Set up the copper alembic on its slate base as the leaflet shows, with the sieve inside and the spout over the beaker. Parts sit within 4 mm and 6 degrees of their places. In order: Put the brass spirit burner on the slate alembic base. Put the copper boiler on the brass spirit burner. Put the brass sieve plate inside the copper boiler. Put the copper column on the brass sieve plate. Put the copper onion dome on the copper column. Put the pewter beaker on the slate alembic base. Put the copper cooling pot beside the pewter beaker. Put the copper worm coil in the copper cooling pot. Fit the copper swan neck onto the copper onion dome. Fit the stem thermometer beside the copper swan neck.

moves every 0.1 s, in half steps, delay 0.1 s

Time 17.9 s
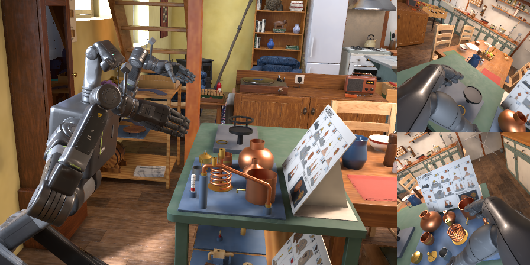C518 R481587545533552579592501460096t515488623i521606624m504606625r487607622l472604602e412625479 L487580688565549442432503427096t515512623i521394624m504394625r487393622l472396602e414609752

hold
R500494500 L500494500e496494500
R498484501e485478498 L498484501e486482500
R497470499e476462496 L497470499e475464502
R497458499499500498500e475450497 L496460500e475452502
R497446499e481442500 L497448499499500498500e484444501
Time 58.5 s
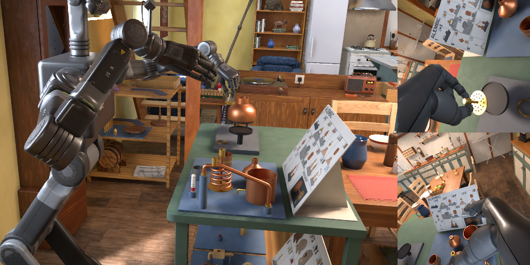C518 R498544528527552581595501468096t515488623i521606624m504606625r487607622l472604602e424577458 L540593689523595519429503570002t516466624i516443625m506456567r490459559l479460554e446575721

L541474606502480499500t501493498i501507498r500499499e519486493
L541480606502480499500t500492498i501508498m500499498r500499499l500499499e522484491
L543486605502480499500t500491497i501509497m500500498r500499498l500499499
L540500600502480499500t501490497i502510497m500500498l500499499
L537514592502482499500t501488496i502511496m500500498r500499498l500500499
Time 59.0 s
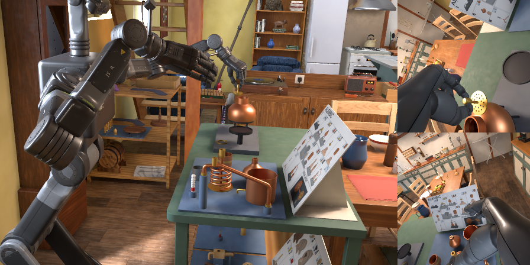C518 R499544528527552581595501468096t515488623i521606624m504606625r487607622l472604602e424577458 L551589716519596522418503557002t515466624i516443625m506455565r490458557l478459552e452572718

L533522581502484499500
L526524564502486499500t501489497
L518522543503488501500
L512520526502492499500
L506512513502496499500
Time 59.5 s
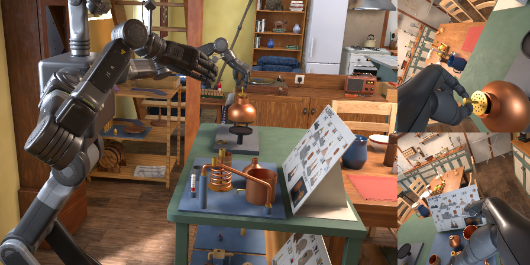C518 R499544528527552581595501468096t515488623i521606624m504606625r487607622l472604602e424577458 L557595731517596524412503548002t515466624i516443625m506455563r490457556l478459551e458572714

Lt501492498i501507498l501499499
Lt501495499i501504499m500500501r500500501l501500500
Lm500501502r500501502l501500501
Ll501501502
Li500505498m500501502r500501502
hold
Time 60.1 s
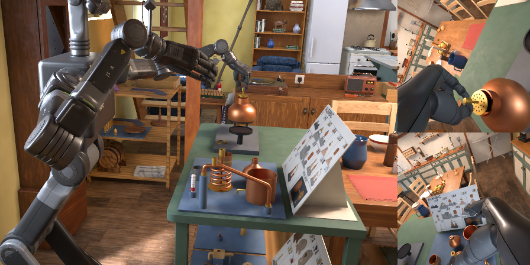C518 R499544528527552581595501468096t515488623i521606624m504606625r487607622l472604602e424577458 L557596731517595525412503547002t516466624i517442626m506456565r490458558l479459553e458573714

L498498497
hold
hold
L497496499
hold
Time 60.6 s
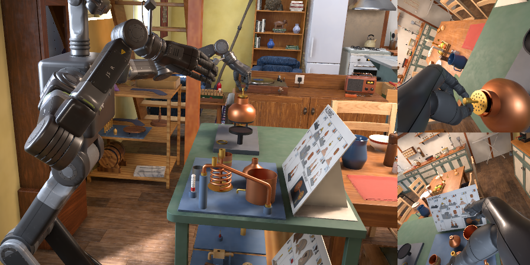C518 R499544528527552581595501468096t515488623i521606624m504606625r487607622l472604602e424577458 L557596731517595525412503547002t516466624i516442625m506456566r490458559l479459553e458573714

hold
L498502497
L498508497503500501500
L496510498
L497510499
L497510499
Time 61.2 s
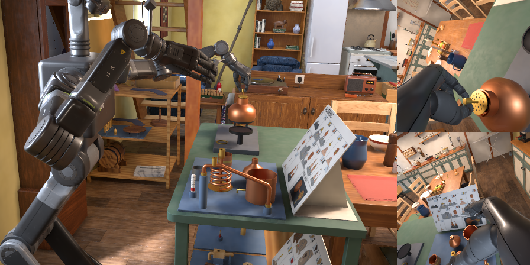C518 R499544528527552581595501468096t515488623i521606624m504606625r487607622l472604602e424577458 L557598731516595526412502547002t516466624i516442625m506456566r490458559l479459553e457574715

L499510498
L499510498
L499510498
L499512498
L499510498
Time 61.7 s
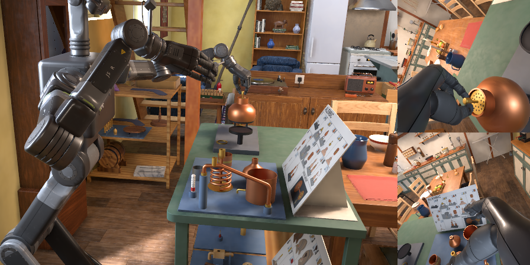C518 R499544528527552581595501468096t515488623i521606624m504606625r487607622l472604602e424577458 L557601731516595526412502547002t516466624i516442625m506456566r490458559l479459553e457575715

L497506499
Lt500495499m500500501l500500501
hold
hold
L499496498t500497499i501503499
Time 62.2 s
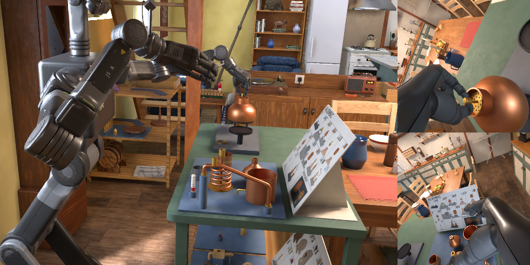C518 R499544528527552581595501468096t515488623i521606624m504606625r487607622l472604602e424577458 L557603731516595526412502547002t515466624i516442626m506456567r490458559l478459554e456576715

Lt501500500i500501500m500500499l500500499
Lt500501500i500499500
L499496498t500502500i499498500
L499492498t500502500i500498500
L499486498t500503500i500497500
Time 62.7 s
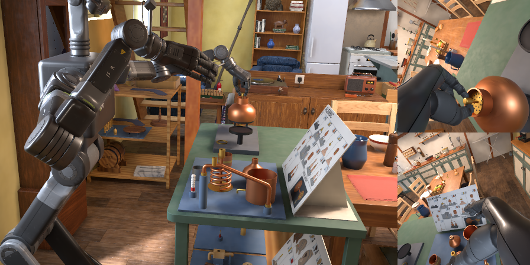C518 R499544528527552581595501468096t515488623i521606624m504606625r487607622l472604602e424577458 L557602731516595526412502547005t516468625i516440626m506456566r490458559l478459553e457575715

L497462495500502500500t500508500i500491500m500500502r500500502l501501502
L495442484500504500500t500513500i499486500m500500505r500501505l501501504
L486448448500510500500t499516500i499483500l500500503
L478474410500514500500t500518500i500482500m500500505r500502503l500500503e475502516
L471496388500518500500t500515500i500485500m500500504r500500502e468506520
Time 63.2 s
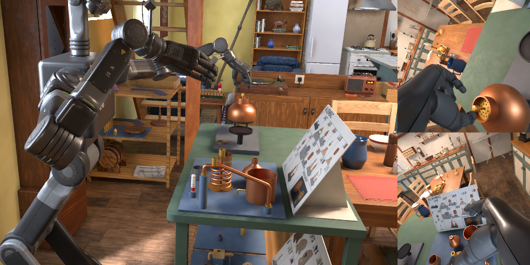C518 R499544528527552581595501468096t515488623i521606624m504606625r487607622l472604602e424577458 L555593721518595525415502553032t515486625i515421626m506456571r490459564l478460557e455573716

L470508386500518500500r500500502l500500502
L470514386498520501500
L471522383498520501500l500500501
L472524385498520501500
L472526385500518500500
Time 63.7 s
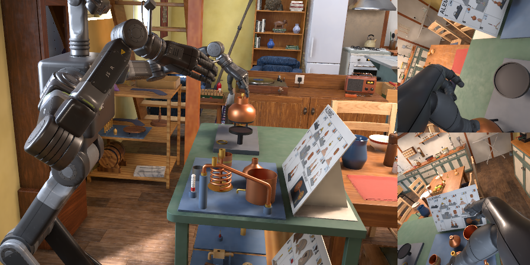C518 R499544528527552581595501468096t515488623i521606624m504606625r487607622l472604602e424577458 L548597693522595522425502566046t515495625i515412626m506456574r490459566l478460559e451576719

L474526388499518498500l501501501
L473530387499520498500
L473532390498520501500
L473534390498520501500
L474534391500518500500e524514482
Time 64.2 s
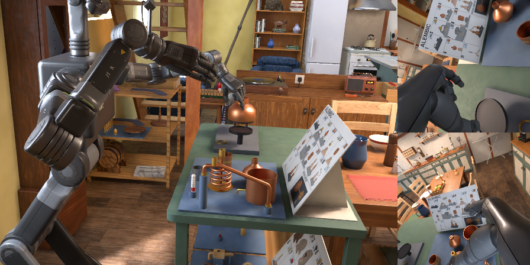C518 R499544528527552581595501468096t515488623i521606624m504606625r487607622l472604602e424577458 L541605664526595518437502577046t515495625i515412626m506456574r490459566l479461560e454581716

L474536391500518500500e527518478
L475538393500518500500
L475544393497520499500
L475548397499520498500
L475550400500520500500
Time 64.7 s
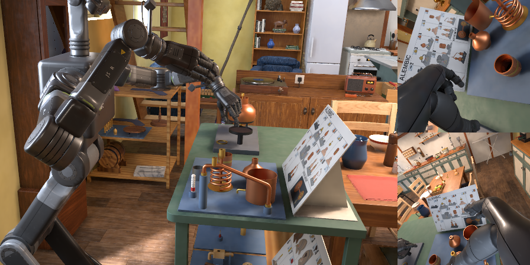C518 R499544528527552581595501468096t515488623i521606624m504606625r487607622l472604602e424577458 L535616637529595514450503587046t515495625i515412626m506456574r490459566l479461560e461588709

L476556402500518500500
L478562412500518500500
L483564435499516498500
L490554461499512498500
L495534484
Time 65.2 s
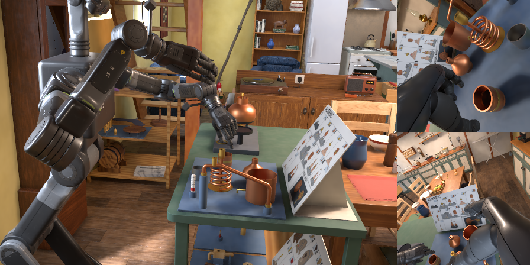C518 R499544528527552581595501468096t515488623i521606624m504606625r487607622l472604602e424577458 L531631618531595510463502593046t515495625i515412626m506456574r490459566l479461560e466597700

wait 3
L498498501
hold
hold
L498498504
hold
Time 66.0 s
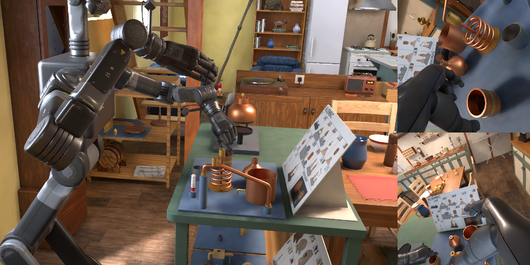C518 R499544528527552581595501468096t515488623i521606624m504606625r487607622l472604602e424577458 L530633617531595509464503593046t515495625i515412626m506456574r490459566l479461560e466598700

hold
hold
L498508501
L498520501498502501500
L497530502
L497534502
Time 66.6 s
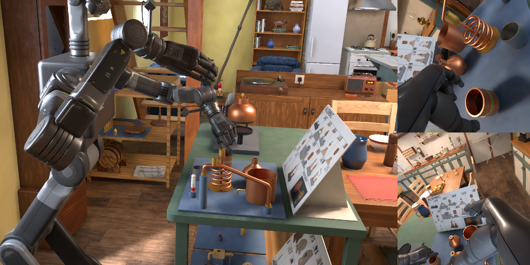C518 R499544528527552581595501468096t515488623i521606624m504606625r487607622l472604602e424577458 L530635617531595508464503593046t515495625i515412626m506456574r490459566l479461560e465599700

L499528503
L498520501
L498510501
hold
hold
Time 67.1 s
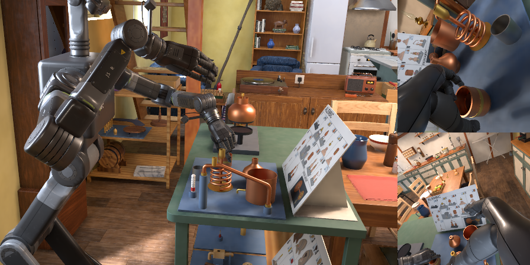C518 R499544528527552581595501468096t515488623i521606624m504606625r487607622l472604602e424577458 L530641617531595508465503593046t515495625i515412626m506456574r490459566l479461560e464601700

hold
Lt500497500i500503500
hold
Lt500497500i500503500
Lt500497500i500503500
Lt500497500i500503500
Lt500497500i500504500
Lt500497500i500504500
Lt500497500i500504500
Lt500497500i500505500
Lt500497500i500499500
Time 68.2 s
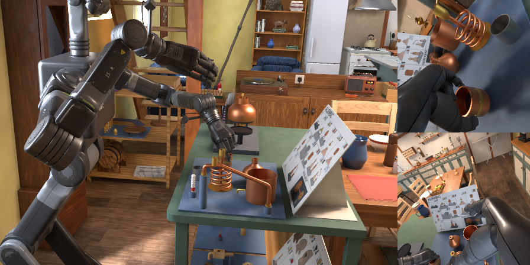C518 R499544528527552581595501468096t515488623i521606624m504606625r487607622l472604602e424577458 L530641617531595508465503593035t515488625i515420626m506456574r490459566l479461560e464601700

Lt500500499i500502500
Lt500494499i501508499m500500499r500500499l500500499
Lt500487499i501516498m500500497r500500497l500500497
Lt501483498i502518497l501500497
L499490503t501483498m500500497r500500497
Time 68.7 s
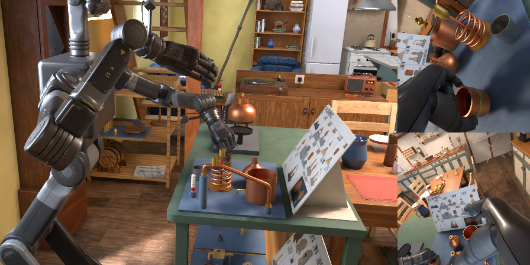C518 R499544528527552581595501468096t515488623i521606624m504606625r487607622l472604602e424577458 L530641617531595508465503593033t515488624i515422626m506456572r490460564l479461558e464601700

L502476506500498500500t501480497i501518496m500500497r500500497l501499497
L503458512500494500500i501518497m500500497
L504444521500492500500m500500497r500500497e502470515
L505430535500490500500t501481498m500500497r500500497l500500498
L509416548500488500500
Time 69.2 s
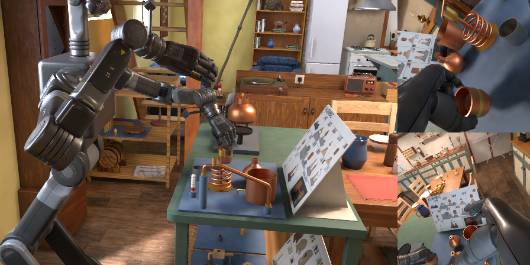C518 R499544528527552581595501468096t515488623i521606624m504606625r487607622l472604602e424577458 L531632620530595510461503592032t515487624i515422625m507456568r490460560l479460554e464596702

L513412558500486500500m500500497r500499497l500500498
L515412569500484500500
L517418575500484500500
L519420583500484500500t501481497m500499498r499499499l500499499
L519426585500484500500
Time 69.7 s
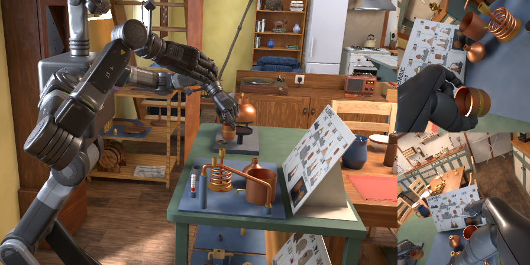C518 R499544528527552581595501468096t515488623i521606624m504606625r487607622l472604602e424577458 L535611636529595513449503586032t515487625i515422625m507456564r490459557l479460552e461586709

L520430587500484500500
L520434587501484502500r500498499l500499499
L521434589501484502500
L520436591500484500500
L520440594502484499500
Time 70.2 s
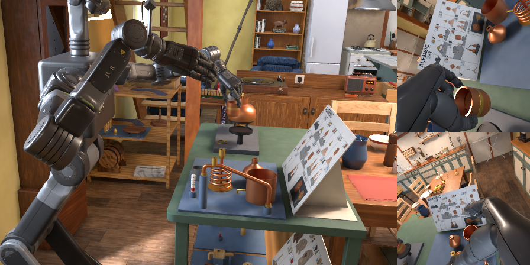C518 R499544528527552581595501468096t515488623i521606624m504606625r487607622l472604602e424577458 L540595658526595517438503578033t515487625i515422625m507455563r490457556l478458551e457578714

L521442596502484499500
L522444598500484500500
L523448597500484500500e494474506
L523452599500484500500e498474504
L523456599502484499500e503476501
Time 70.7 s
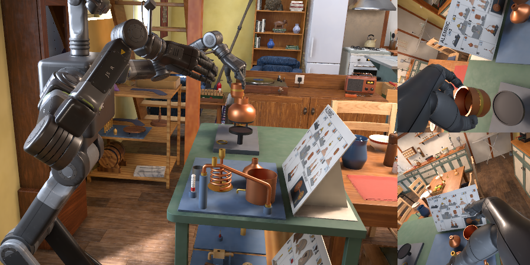C518 R499544528527552581595501468096t515488623i521606624m504606625r487607622l472604602e424577457 L546581683524595520428503569033t515487625i515422625m507455563r490457556l478458550e456572716

L522464602503484501500e510478496
L523468604503484501500
L523476604500484500500
L524488601502484499500
L523506599502484499500
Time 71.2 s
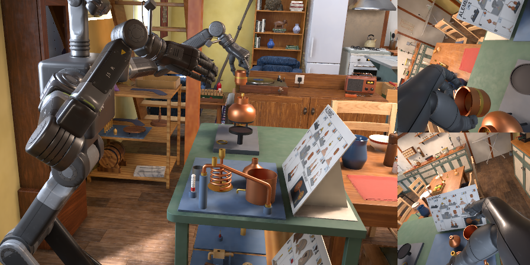C518 R499544528527552581595501468096t515488623i521606624m504606625r487607622l472604602e425577458 L552574709520595523419503558033t515487625i515422625m507455563r490457556l478458550e459567714

L521528589502484499500
L517548575502484499500
L513560558502486499500
L510562541502488499500
L506556525502492499500
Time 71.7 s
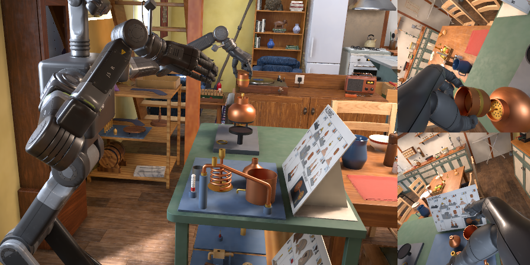C518 R499544528527552581595501468096t515488623i521606624m504606625r487607622l472604602e425577458 L556584729517595526412503547033t515487625i515422625m507455563r490457556l478458550e460569714

L502546511502494499500
L499528503
L497512499
hold
hold
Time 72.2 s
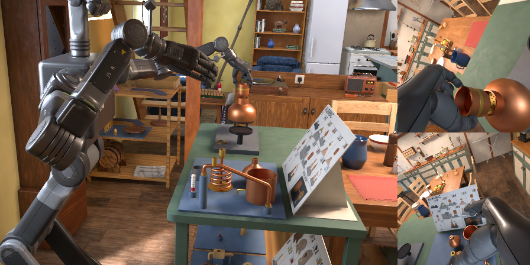C518 R499544528527552581595501468096t515488623i521606624m504606625r487607622l472604602e425577458 L557593731516595527410502544033t515487625i515422625m507455563r490457556l478458550e458572715

hold
hold
hold
L498494497
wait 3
L499504498498500501500
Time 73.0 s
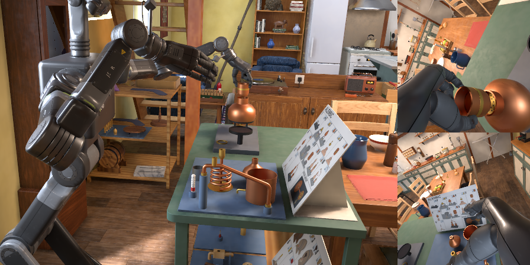C518 R499544528527552581595501468096t515488623i521606624m504606625r487607622l472604602e425577458 L557592731516595527410502544033t515487625i515422625m507455563r490457556l478458550e458572715

L499510498498500504500
L501512497
L501510497
L499510498
L497512499
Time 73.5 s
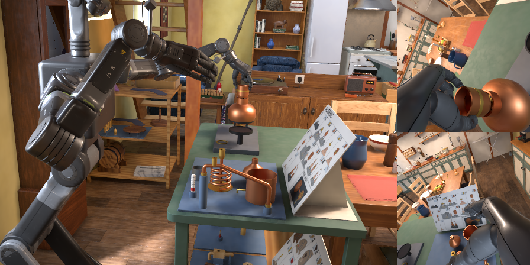C518 R499544528527552581595501468096t515488623i521606624m504606625r487607622l472604602e425577458 L557595731514595526410501544033t515487625i515422625m507455563r490457556l478458550e459573714

L497512499
L498512497
L499506498
hold
hold
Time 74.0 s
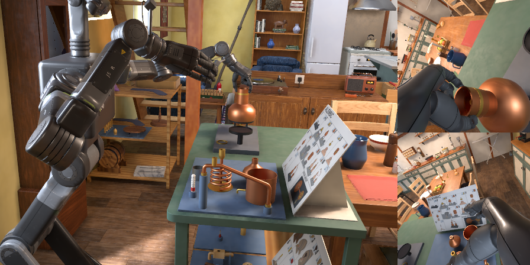C518 R499544528527552581595501468096t515488623i521606624m504606625r487607622l472604602e425577458 L557598731515595526410502544033t515487624i515422625m507455563r490457556l478458550e458574714

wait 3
Lt500491499i501510499
L499498498t500501500i500501500
Li500499500
L497496499t500501500i500498500
L497494499t500501500i500498500
L497490499t500502500i500497500
L499482498t500507500i500491500m500501504r500502504l500501503
L499474498m500502507r500501503e502484499
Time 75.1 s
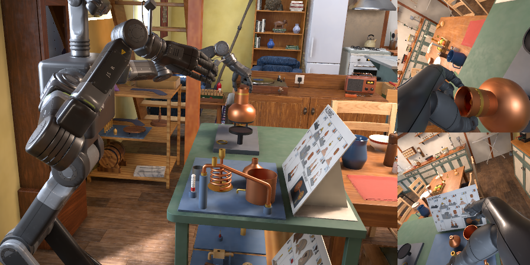C518 R499544528527552581595501468096t515488623i521606624m504606625r487607622l472604602e425577458 L557597731514595526410501544038t515490625i514418626m507455563r490457556l478458551e458574714

L499464498m500502508r500502507l501502506
L497460499m500500506r500501504l500501503
L499472498m500499505r500500504
Li501500500r500500502l500500502
Lr500500502
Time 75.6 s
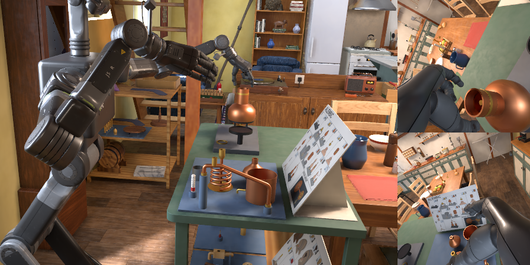C518 R499544528527552581595501468096t515488623i521606624m504606625r487607622l472604602e424577458 L557590731515595526410502544047t515496624i514411626m507457573r490459563l478460556e460570714

Lr500500502
Lr500500502l501500502
L496494483500502500500t500495500i500505500r500501502
L496490453502506499500t500489500i500510500
L497488421502512499500t500489500i500511500
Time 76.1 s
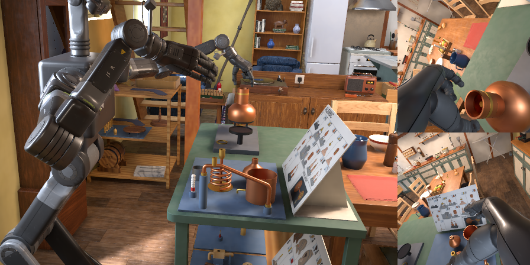C518 R499544528527552581595501468096t515488623i521606624m504606625r487607622l472604602e424577458 L557590727515595526411501546041t515492625i515415626m507456574r490460566l479461559e459571714

L498494400502514499500t500490500i500511500
L495502387499516498500t500491500i500505500
L495508384499516498500t500497500i500505500
L495510384499516498500t500498500i500503500e505508497
L496512386500516500500t500501500
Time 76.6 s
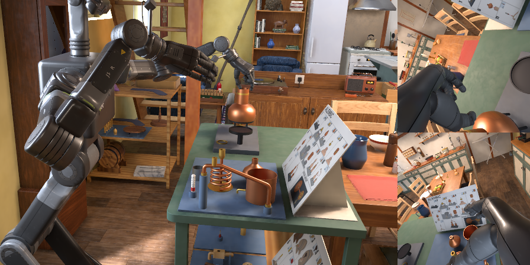C518 R499544528527552581595501468096t515488623i521606624m504606625r487607622l472604602e424577458 L556591700520595525418502557024t515481625i515427626m507456574r490460566l479460559e458574714

L496512386500516500500t500494499i500506499m500500499r500500499
L495516384500516500500t500498500i500501500m499500500
L496516386499516498500t500495499i500505499
L495516384499518498500t500501500i500498500m500500501
L495518387500516500500
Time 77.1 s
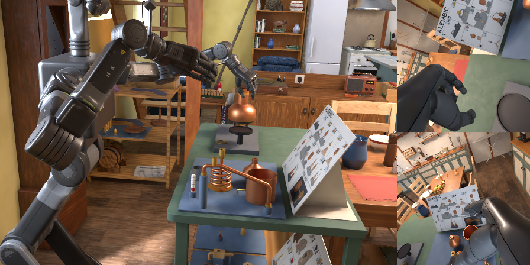C518 R499544528527552581595501468096t515488623i521606624m504606625r487607622l472604602e424577458 L556595671524595522427502568018t515477624i516431625m506457574r490460566l479460559e464578709

L495520387500516500500
L498520388499516498500
L496520389499516498500
L495520387502516499500e536510456
L496522389502516499500e535508454
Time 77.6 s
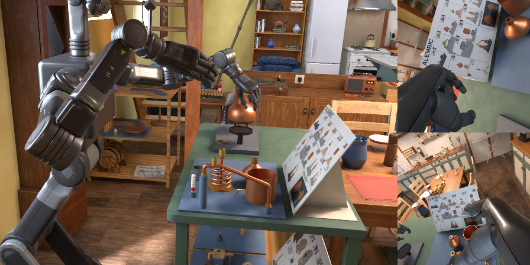C518 R499544528527552581595501468096t515488623i521606624m504606625r487607622l472604602e424577458 L555601642527594519437502578021t515478624i515428625m506456574r490460566l479460559e473582699

L497524391499516498500
L495526392499516498500
L495526392499516498500
L495528392501516497500
L495532392499516498500
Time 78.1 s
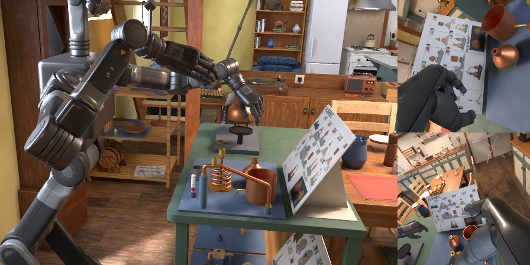C518 R499544528527552581595501468096t515488623i521606624m504606625r487607622l472604602e424577458 L555607614530594515448503586021t515478624i515428625m506456574r490460566l479460559e482585685

L495534392499516498500
L496540396500516500500
L496546401502516499500
L495550418501516497500
L496548441499512498500
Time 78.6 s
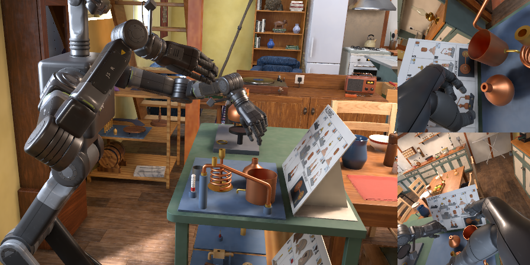C518 R499544528527552581595501468096t515488623i521606624m504606625r487607622l472604602e424577458 L554619588533594512461502592021t515478624i515428625m506456574r490460566l479460559e487590667

L496538472499508498500e500512481
L496518490
hold
hold
hold
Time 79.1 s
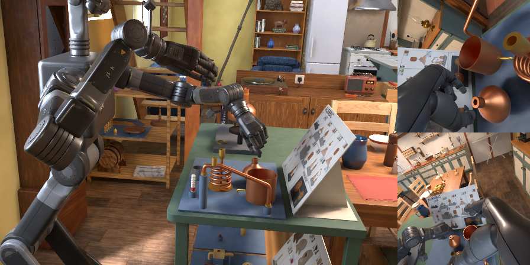C518 R499544528527552581595501468096t515488623i521606624m504606625r487607622l472604602e424577458 L554624584534594510464503593021t515478624i515428625m506456574r490460566l479460559e487592665

hold
hold
L500498504
hold
L499498506
hold
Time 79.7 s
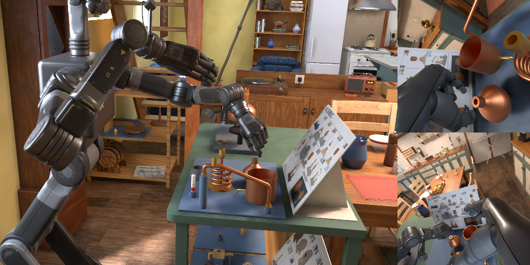C518 R499544528527552581595501468096t515488623i521606624m504606625r487607622l472604602e424577458 L554624584534594510464503593021t515478624i515428625m506456574r490460566l479460559e487592665

hold
hold
L497506502
L497516502
L497526502
L497528502499500498500
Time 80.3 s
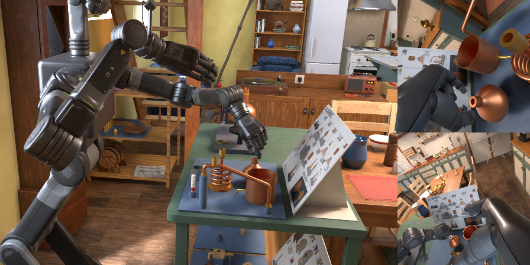C518 R499544528527552581595501468096t515488623i521606624m504606625r487607622l472604602e424577458 L554627584534594510464503593021t515478624i515428625m506456574r490460566l479460559e486593665

L497524502
L497516502
L498508504
hold
hold
